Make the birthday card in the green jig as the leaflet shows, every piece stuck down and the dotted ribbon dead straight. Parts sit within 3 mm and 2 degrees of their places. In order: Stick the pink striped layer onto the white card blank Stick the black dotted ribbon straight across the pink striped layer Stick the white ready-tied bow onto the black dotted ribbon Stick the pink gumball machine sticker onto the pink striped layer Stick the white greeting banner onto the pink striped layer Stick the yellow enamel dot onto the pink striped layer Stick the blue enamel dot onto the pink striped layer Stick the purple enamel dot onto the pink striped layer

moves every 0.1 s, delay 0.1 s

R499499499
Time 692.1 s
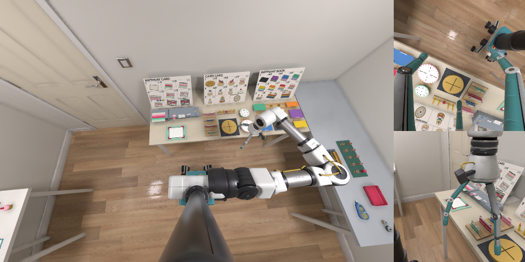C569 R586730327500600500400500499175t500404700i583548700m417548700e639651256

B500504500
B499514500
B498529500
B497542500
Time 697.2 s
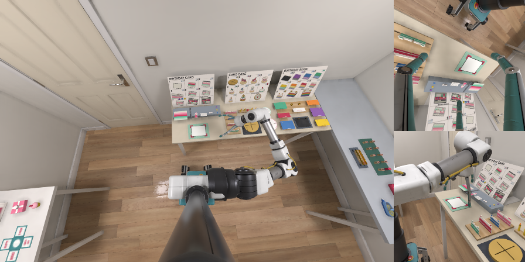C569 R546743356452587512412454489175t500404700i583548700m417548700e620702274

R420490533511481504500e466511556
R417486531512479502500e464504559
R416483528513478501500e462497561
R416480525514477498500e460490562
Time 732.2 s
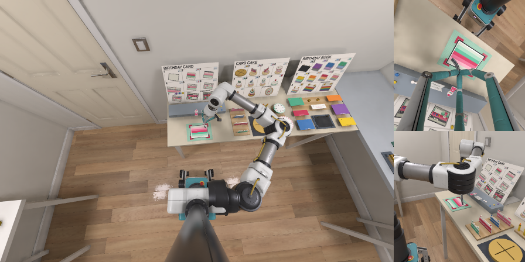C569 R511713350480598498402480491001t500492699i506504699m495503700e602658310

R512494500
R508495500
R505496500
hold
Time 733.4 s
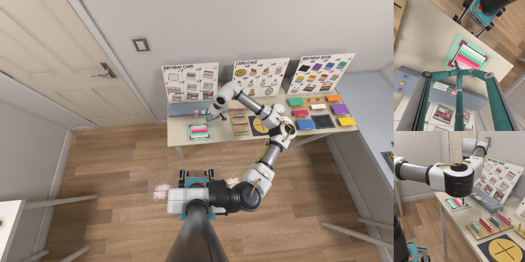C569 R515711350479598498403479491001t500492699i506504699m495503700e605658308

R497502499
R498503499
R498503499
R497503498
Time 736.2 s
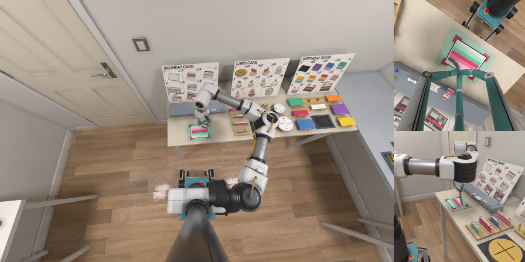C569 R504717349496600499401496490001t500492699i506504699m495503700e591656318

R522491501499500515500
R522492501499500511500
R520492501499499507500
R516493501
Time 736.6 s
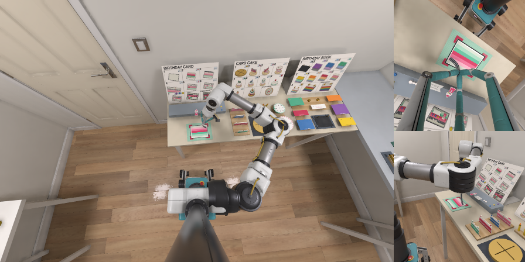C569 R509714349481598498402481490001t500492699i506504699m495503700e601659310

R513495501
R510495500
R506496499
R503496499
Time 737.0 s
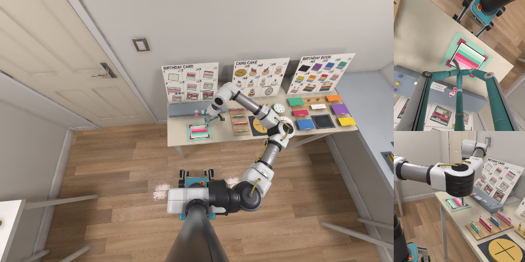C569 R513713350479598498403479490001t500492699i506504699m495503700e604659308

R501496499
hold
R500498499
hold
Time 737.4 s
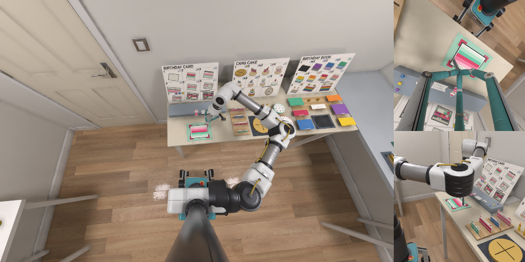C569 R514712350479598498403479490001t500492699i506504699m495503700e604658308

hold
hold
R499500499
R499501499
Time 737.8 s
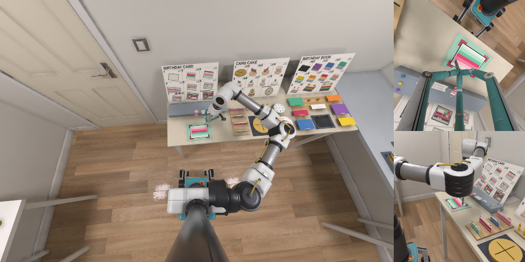C569 R514712350479598498403479490001t500492699i506504699m495503700e605658308

R499502500
R498503499
R495502499
R491502498
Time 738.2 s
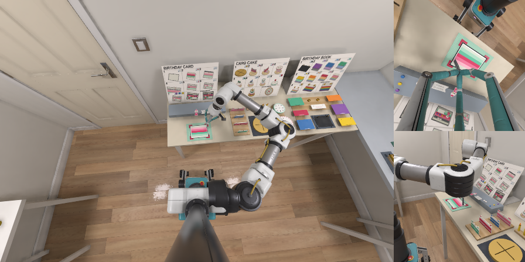C569 R514713350479598498403479490001t500492699i506504699m495503700e604659308

R487502498500500499500
R483502497501500498500
R480503497501500495500
R478504497501500492500
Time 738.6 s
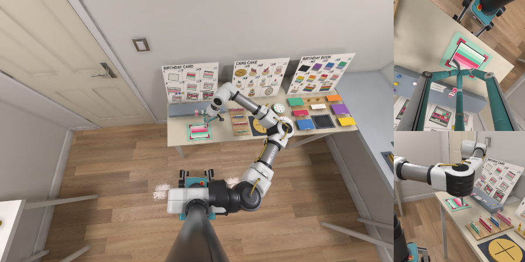C569 R510714350480598498403480490001t500492699i506504699m495503700e601659311

R479505498501500489500
R480505498501500488500
R481505498502500487500
R483505497502500487500
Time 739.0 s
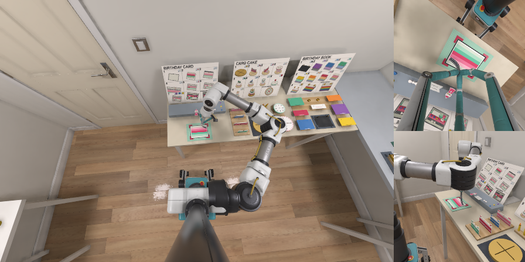C569 R505716349491600499401491489001t500492699i506504699m495503700e591657317

R485505497502500487500
R487505497501501489500
R491503499501501492500
R494503499
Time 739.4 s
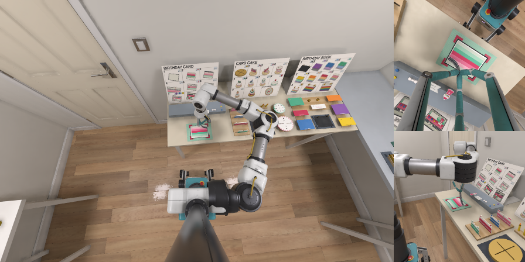C569 R502718349505600500401505490001t500492699i506504699m495503700e581654322

hold
hold
hold
R498500498
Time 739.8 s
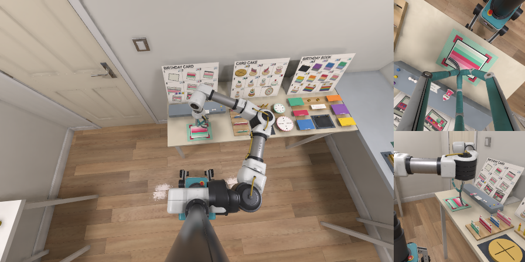C569 R501719349507600500401507490001t500492699i506504699m495503700e580654323

R496502498
R494505498500499499500
R492507498500499498500
R491509498
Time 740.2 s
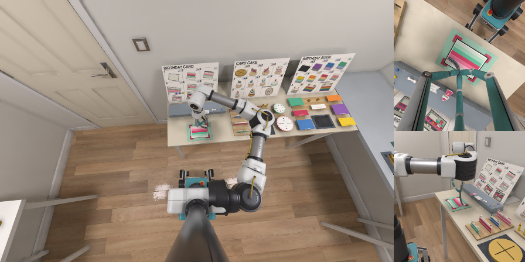C569 R500720349508600500401508490001t500492699i506504699m495503700e579655323

R490509498500500497500
R489511498500500497500
R487512498500500497500
R486514498501500497500
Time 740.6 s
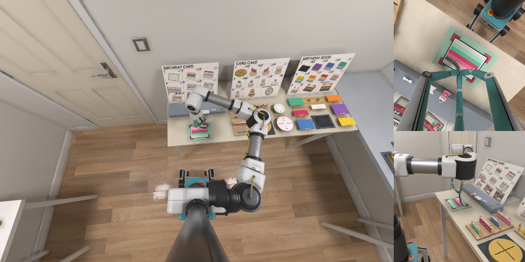C569 R497723348511599500401511489001t500492699i506504699m495503700e574656325

R485516498501500496500
R485517498
R484518498
R486519498500500501500
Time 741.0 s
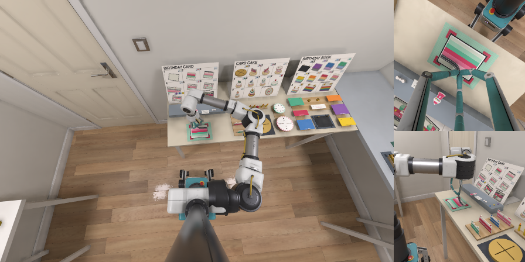C569 R493729348514599501402514490001t500492699i506504699m495503700e568658326

R488519498500500504500
R491518498500500507500
R493515498500500509500
R495514498499500509500
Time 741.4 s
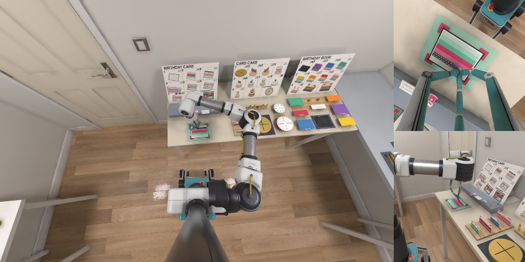C569 R490735348510599500401510490001t500492699i506504699m495503700e569663326

R496512499499500508500e516510494
R497509499499500506500
R498506499500500504500
hold
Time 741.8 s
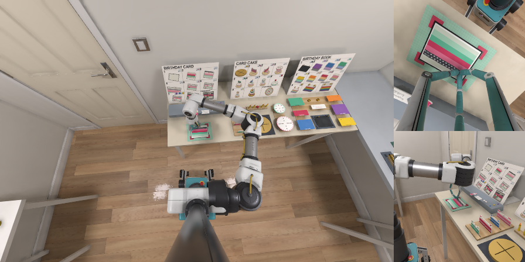C569 R488739348502600499401502490000t500492699i506504699m495503700e572665324

Rt500502500i498498500m503498499
R499500499500500501500t500501500i499499500m501499500
Rt500499500i501500500m499500500
Rt500498500i501501500m499501500
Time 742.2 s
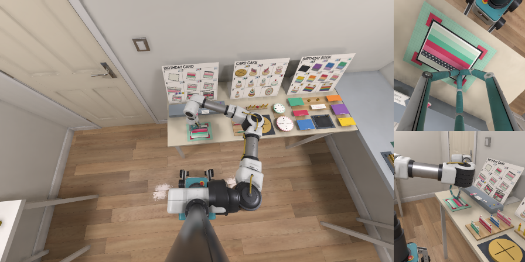C569 R488740348500600499401500490001t500492700i506504699m495503700e573666324

Rt500498500i502501500m498501500
Rt500497500i502501500m497502500
Rt500493500i505503500m492504500
Rt500487500i509505500m487507499
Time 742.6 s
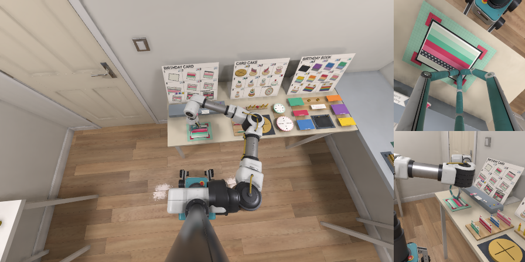C569 R488740347500600499401500490006t500490699i508505699m493505700e573666324

Rt500487500m486507499
Rt500489501m486506501
Rt500501500m499500500
Rt500504500m503498501
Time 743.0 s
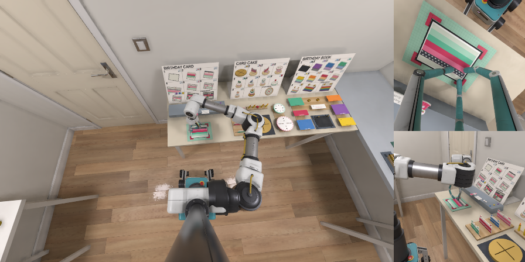C569 R488740348500600499401500490032t500476699i516510700m479512699e573666324

Rt500505500
hold
Rm501500500
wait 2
R499496499
R500494499500498500500t500497500i502501500m498501500
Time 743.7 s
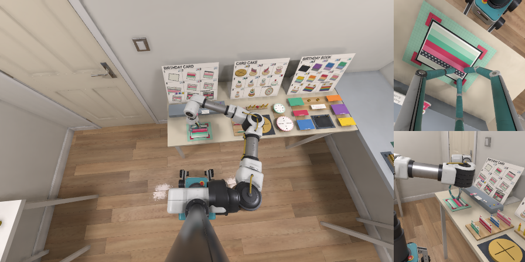C569 R488740348500600499401500490026t500481699i517510700m483510700e573666324

R502493499498494500500t500491500i507504500m493504500
R504494498497489500500t500488500i510505500m490506500
R505495498495485501500i508504500
R506497497495482501500
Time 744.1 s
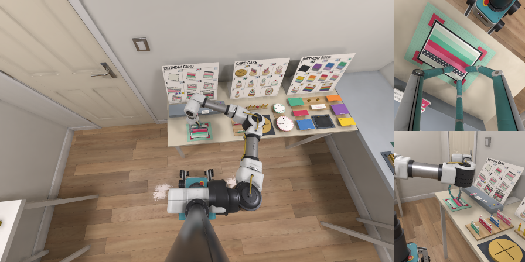C569 R488738347500600497402499482045t500470700i525514700m475515700e574665324

R507497497494480501500
R507498497494480501500
R507498497494480501500
R506498496494481501500
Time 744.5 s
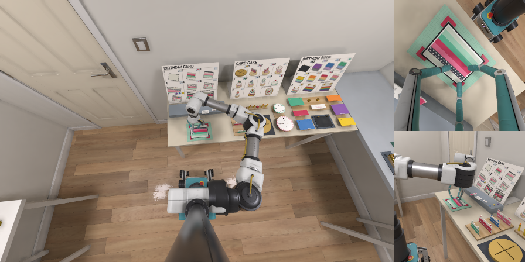C569 R491737346500600491408496462050t500468700i527515700m473516700e575666324

R505498497495483501500
R504499497496486500500
R503500498497491500500
R501502498
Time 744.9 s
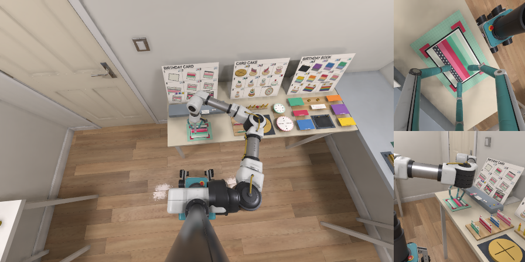C569 R493737345501599485416493446050t500468700i527515700m473516700e575666324

R500504499
R499506499
R499506499
R499505499
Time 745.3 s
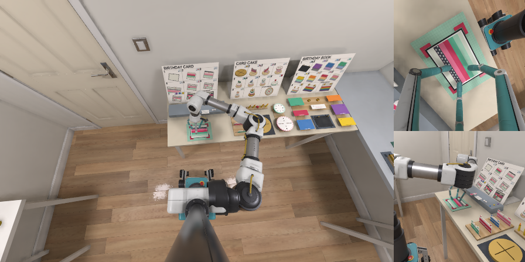C569 R493739345501599484418492444050t500468700i527515700m473516700e575667323

hold
hold
R499499499
R501495499m500499500
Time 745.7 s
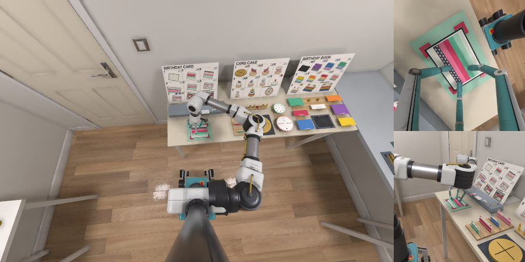C569 R493739345501599484417492444050t500469699i527515700m473516699e575667324

R508495499
R515495500m500499500
R515499500
R509503500
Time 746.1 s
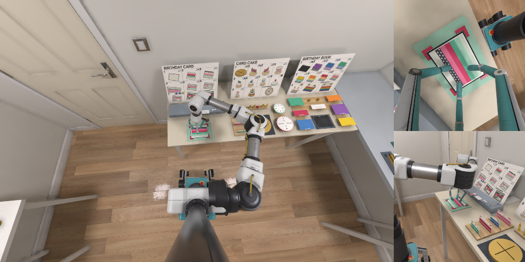C569 R497738345501599484418492444050t500468699i527515700m473515699e578666322

R503505499
R500505499
Rm500501500
R500502499
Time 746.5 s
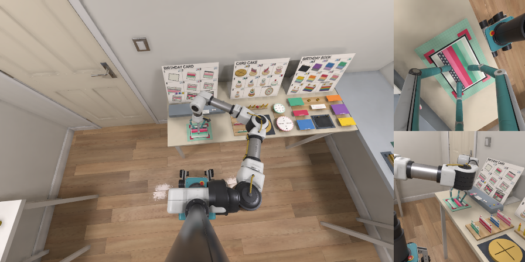C569 R497739345501599484418492444049t500469699i527515700m473515699e579667322

R499499499
R501495499
R508494500
R515495500
R514499500
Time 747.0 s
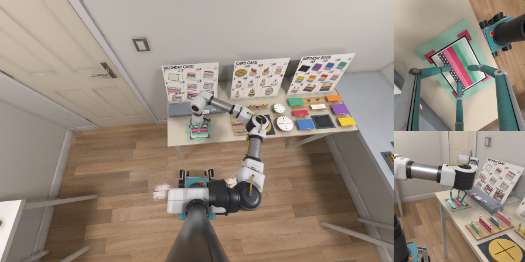C569 R499738345501599484417492444050t500468699i527515700m473516699e580666321

R509503499
R503505500
R500505499
hold
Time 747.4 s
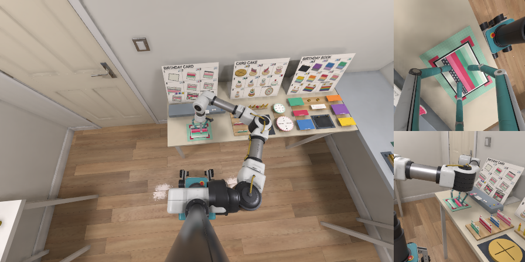C569 R502739346501599484418492444050t500469699i527515700m473516699e582666321

R499502499m500499500
R499498499
R501495499
R508494500m500499501
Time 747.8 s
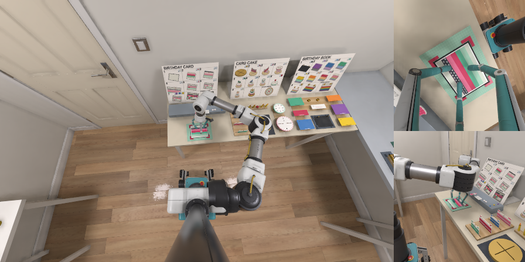C569 R502739345501599484418492444050t500469699i527515700m473516699e582666321

R515495501
R514499500
R509503500
R503505499
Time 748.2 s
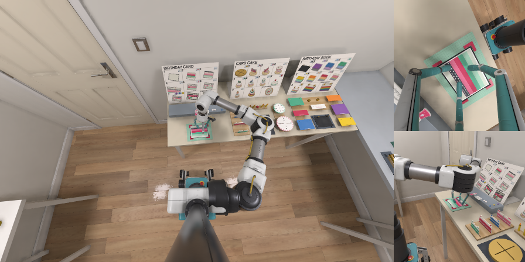C569 R506738346501599484417492444050t500468699i527515700m473515700e585666319

R500505499
hold
Rm499500500
hold
